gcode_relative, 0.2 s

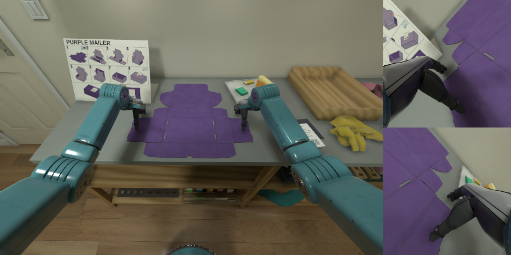R 658 -228 826, -9 -1 -100, 100 0 -9, 96, tips 15 -12 123, 21 106 124, 4 106 125. L 660 239 827, -10 0 -100, -100 1 10, 96, tips 15 12 123, 21 -106 124, 4 -106 125. Base. Head 0 49. Camera 153 0 1346, 66 0 -75, 0 -100 0

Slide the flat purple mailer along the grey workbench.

T1 G91 G1 X-0.9 Y-0.8 Z-5.6
T2 G91 G1 X-0.2 Y-0.1 Z-5.8
